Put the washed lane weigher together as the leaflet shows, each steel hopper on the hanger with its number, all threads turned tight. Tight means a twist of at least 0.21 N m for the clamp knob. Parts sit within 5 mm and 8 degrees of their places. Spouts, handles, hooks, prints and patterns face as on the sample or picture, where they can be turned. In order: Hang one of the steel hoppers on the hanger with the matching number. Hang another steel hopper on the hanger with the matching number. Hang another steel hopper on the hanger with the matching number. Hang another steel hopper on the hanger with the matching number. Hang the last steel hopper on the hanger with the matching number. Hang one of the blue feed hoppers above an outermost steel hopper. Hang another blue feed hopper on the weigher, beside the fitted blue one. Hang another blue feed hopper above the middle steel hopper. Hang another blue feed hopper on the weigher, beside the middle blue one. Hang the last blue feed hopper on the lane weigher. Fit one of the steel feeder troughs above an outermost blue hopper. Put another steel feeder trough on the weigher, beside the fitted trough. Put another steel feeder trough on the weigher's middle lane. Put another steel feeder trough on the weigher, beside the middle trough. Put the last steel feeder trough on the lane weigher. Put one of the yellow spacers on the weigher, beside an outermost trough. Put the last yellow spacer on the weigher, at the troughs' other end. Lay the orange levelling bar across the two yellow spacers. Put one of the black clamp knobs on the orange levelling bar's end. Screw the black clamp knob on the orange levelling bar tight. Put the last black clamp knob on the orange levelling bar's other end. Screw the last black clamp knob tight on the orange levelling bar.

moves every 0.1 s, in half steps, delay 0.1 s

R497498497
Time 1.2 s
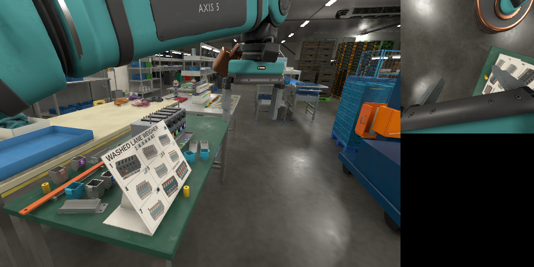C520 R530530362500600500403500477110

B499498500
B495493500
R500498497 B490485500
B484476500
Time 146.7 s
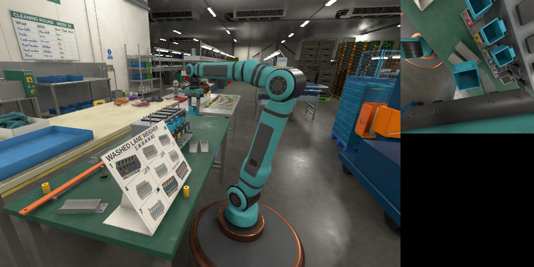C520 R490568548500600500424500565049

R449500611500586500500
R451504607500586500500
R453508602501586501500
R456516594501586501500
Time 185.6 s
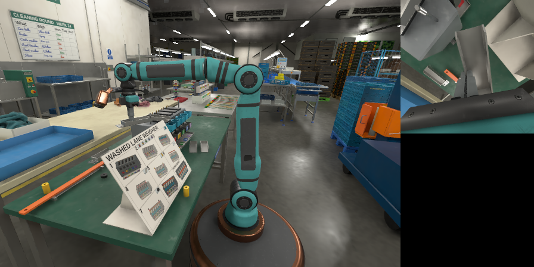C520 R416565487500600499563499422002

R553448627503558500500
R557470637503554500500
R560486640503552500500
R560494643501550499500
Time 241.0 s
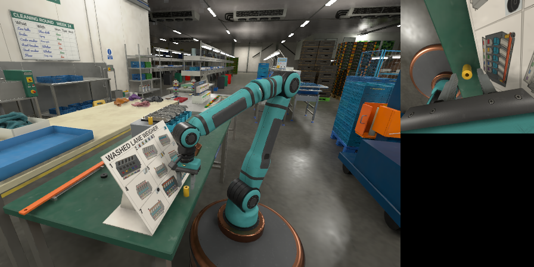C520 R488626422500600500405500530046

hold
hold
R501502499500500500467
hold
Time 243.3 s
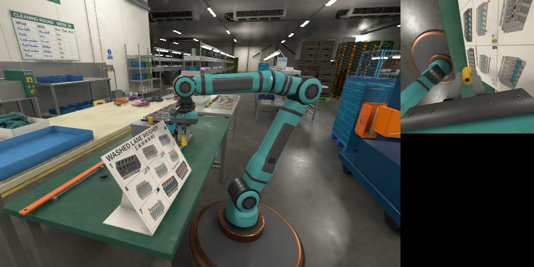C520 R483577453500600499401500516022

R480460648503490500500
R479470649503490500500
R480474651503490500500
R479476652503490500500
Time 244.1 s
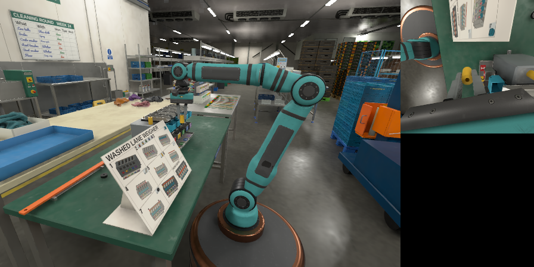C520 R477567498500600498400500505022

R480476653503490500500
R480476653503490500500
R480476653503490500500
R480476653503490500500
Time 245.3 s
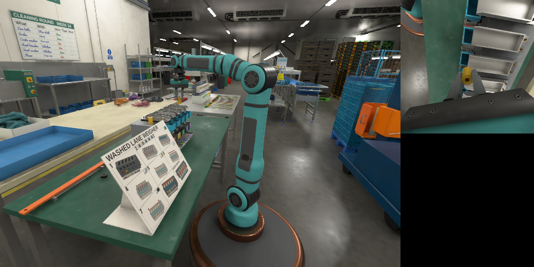C520 R467556567500600499401500487022

R481474649500490500500
R483476651500490500500
R483474651503488500500
R481476649503488500500
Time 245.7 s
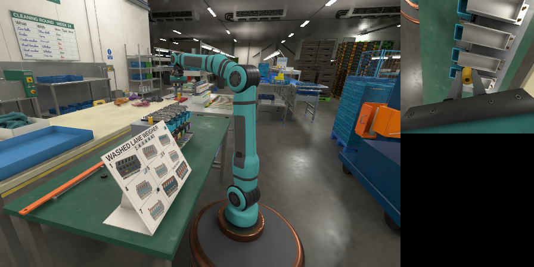C520 R463552593500600499402500481022

R483476645503490500500
R485480630500492500500
R489486607500492500500
R492502572
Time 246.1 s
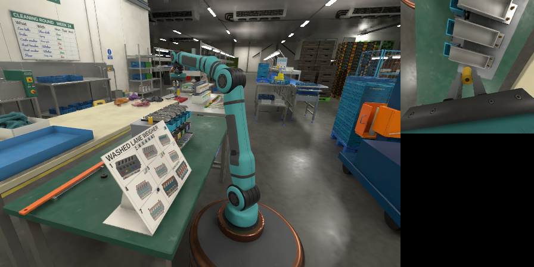C520 R461549612500600499403500477022

R498514540
R501516516
hold
hold
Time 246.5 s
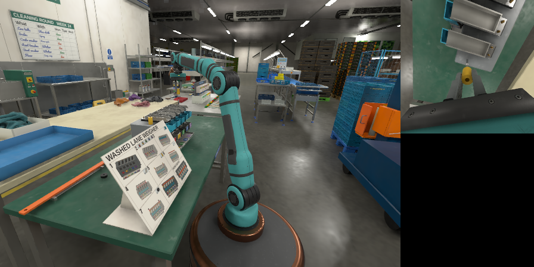C520 R460551619500600499403500475022

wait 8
R504496499
hold
R504494499
hold
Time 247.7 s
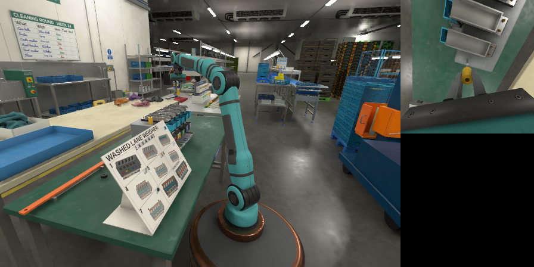C520 R460551619500600500403500475022

hold
hold
R503506500
R503516500
R503530500
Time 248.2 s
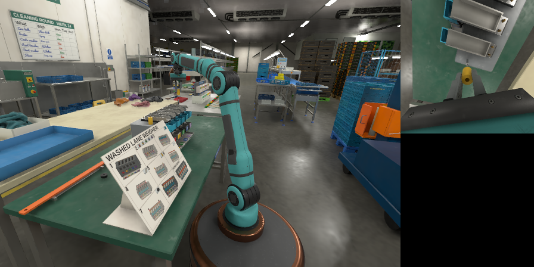C520 R460551619500600500403500475022

R503538500
R501538499
R503534497
R503524497
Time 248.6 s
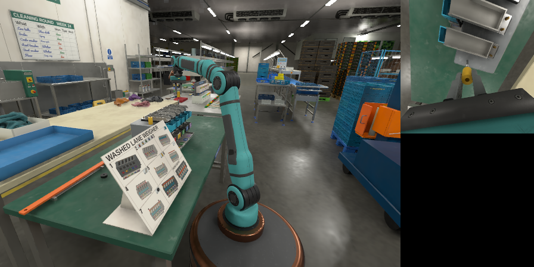C520 R460557620500600499403500475022

R503518497
R501512499
R501510499
R501508499
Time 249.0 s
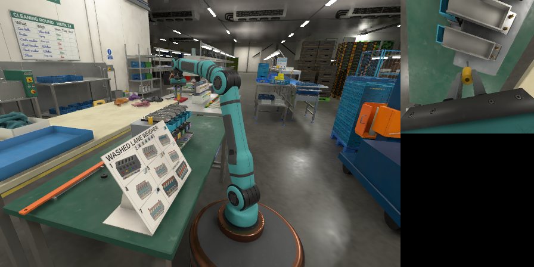C520 R460561619500600499403500475022

R503508497
hold
hold
hold
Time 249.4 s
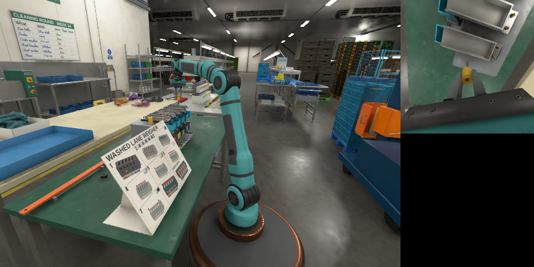C520 R460562619500600500403500475022

hold
R503510500
R503524500
R503544500
R501556499
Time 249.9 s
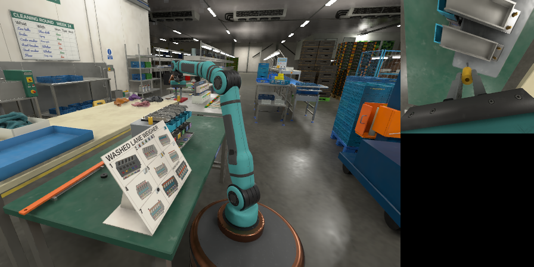C520 R460565620500600499403500475022

R503560497
R501576499
R501582501
R501544499
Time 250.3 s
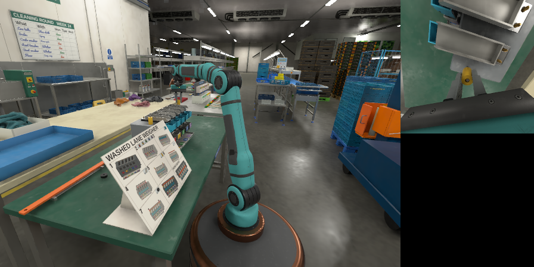C520 R460576619500600499403500475022

hold
R503506497
hold
hold
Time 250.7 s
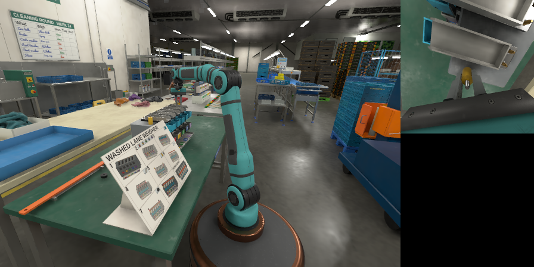C520 R460577619500600500403500475021

hold
R501496499500500500525
hold
hold
hold
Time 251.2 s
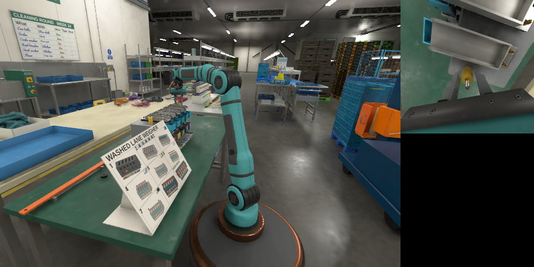C520 R460577619500600499403500475046

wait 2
R504482499
R504462499
R503426497
R498396491
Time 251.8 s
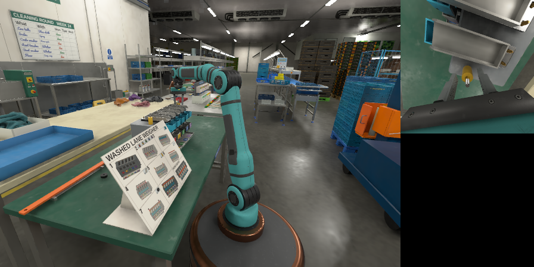C520 R460573619500600499403500475046

R486378472500504500500
R473372449500506500500
R463372426500508500500
R456376413500510500500
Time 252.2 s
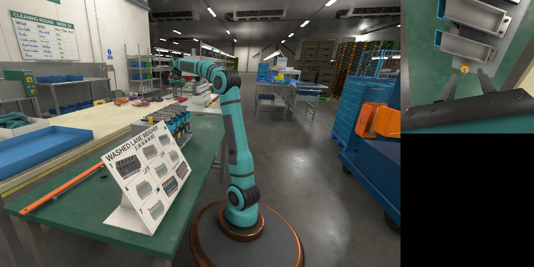C520 R456553612500600500403500478046

R451382404500510500500
R445392398500512500500
R438412387499512501500
R432438375499512501500
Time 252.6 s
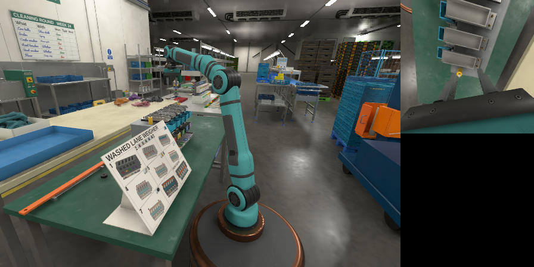C520 R448538599500600500402500483046

R430472369499512501500
R427504366500512500500
R429534368500512500500
R431552371500510500500
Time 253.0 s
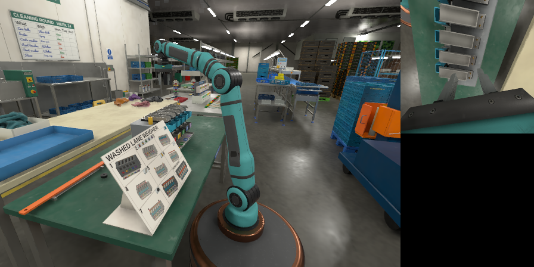C520 R437537579500600500401500489046

R433562372499510501500
R432568375499510501500
R432570375499510501500
R432572375499510501500
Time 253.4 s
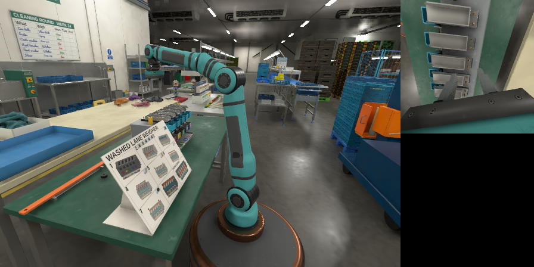C520 R427547560500600500400500494046

R432570375500510503500
R434568374501512501500
R432570375500510500500
R432570375500510500500
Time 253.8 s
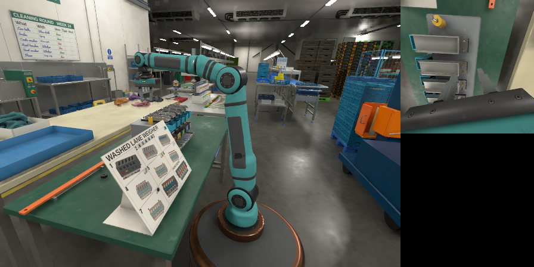C520 R416558541500600500400500500046

R432572375499510501500
R432570375499510501500
R432570375499510501500
R431570373499510501500
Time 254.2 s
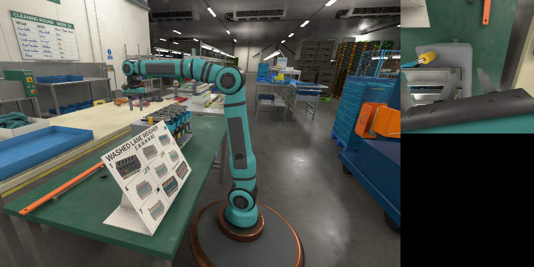C520 R405569523500600500400500505046

R431570373499510501500
R431570373499512501500
R432570375500512500500
R432570375500510500500
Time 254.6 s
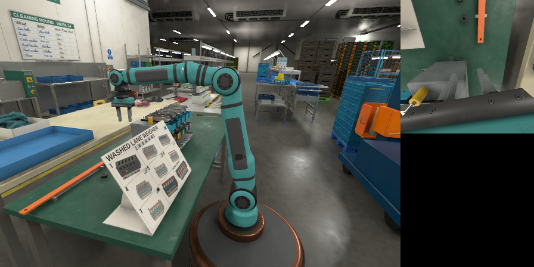C520 R395580504500600500401500511046

R432570375500510500500
R434570374499510501500
R432570375499510501500
R432570375499510501500
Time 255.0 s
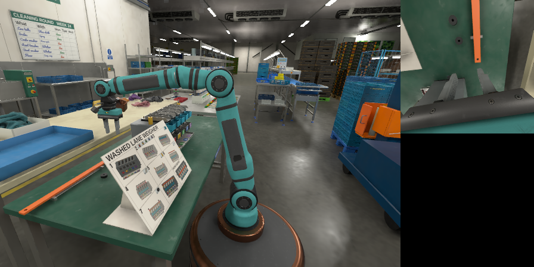C520 R384591485500600500401500517046

R432570375499510501500
R432570375500510500500
R432570375500510500500
R432570375500510500500
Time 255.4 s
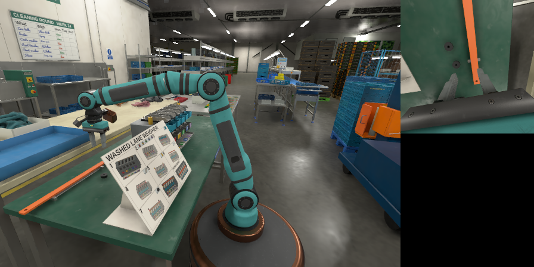C520 R374602466500600500402500522046

R432568378499510501500
R438564384499510501500
R449554406499508501500
R464538430
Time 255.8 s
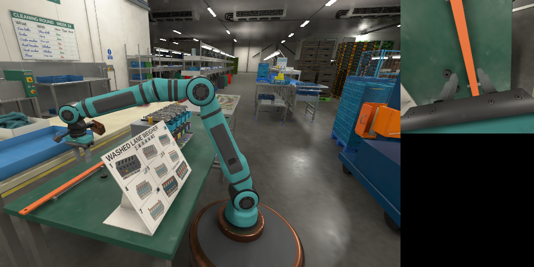C520 R364613448500600500404500527046

R478520458
hold
hold
R502498496
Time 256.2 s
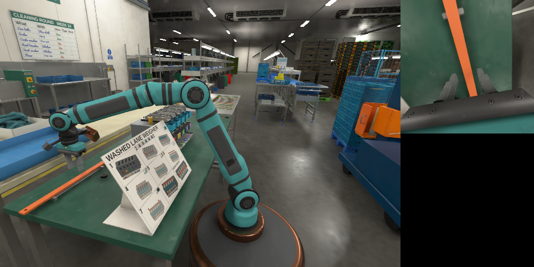C520 R361616443500600500404500528046

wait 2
R501508499
R501522499
R501544499
R503562500
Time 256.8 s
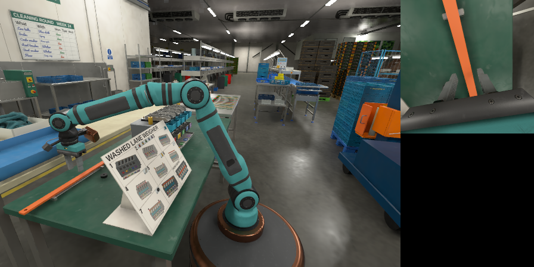C520 R361618443500600500404500528046

R503562500
R503552500
R503532497
hold
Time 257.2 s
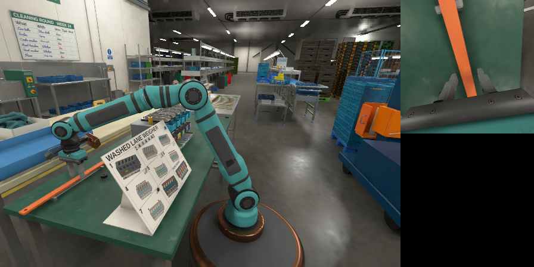C520 R361627443500600500404500528046

hold
R501498499500502500469
hold
hold
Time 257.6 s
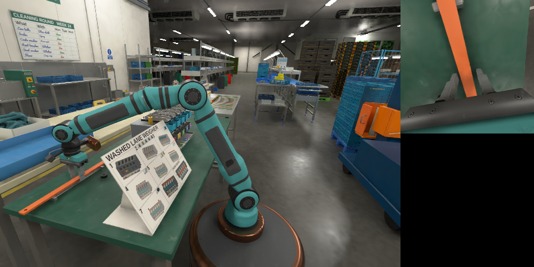C520 R361628443500600500404500528026

hold
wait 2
R503482500
R504462502
R509428510
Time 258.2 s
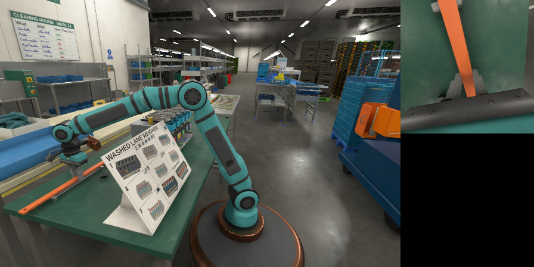C520 R361627443500600500404500529025

R519396524
R528372537
R537360547501498501500
R541354554
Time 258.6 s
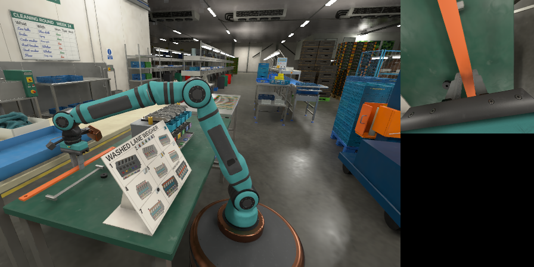C520 R364610448500600500404500529025

R545356559
R549360566
R554368575
R564384588
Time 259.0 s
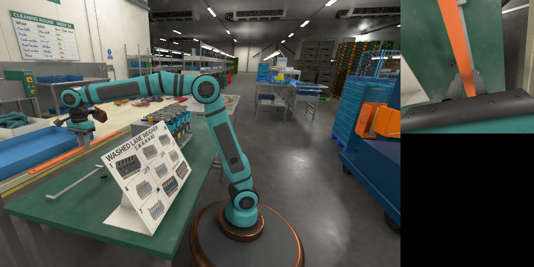C520 R371590458499600500404499528025

R573398598
R581420610
R588436618
R590454623
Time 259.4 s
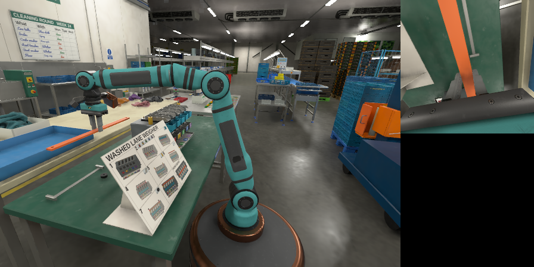C520 R382576474499600500404499528025

R590464626
R592472628503498500500
R593474629
R594474628
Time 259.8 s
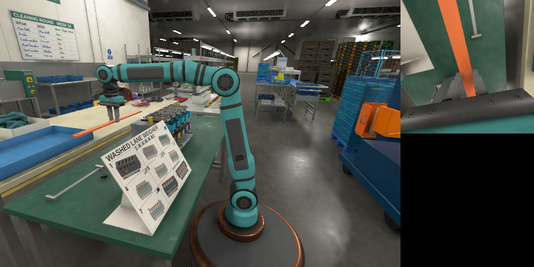C520 R395572493499600500404499527025

R594474628
R594476628
R593476629
R593476629
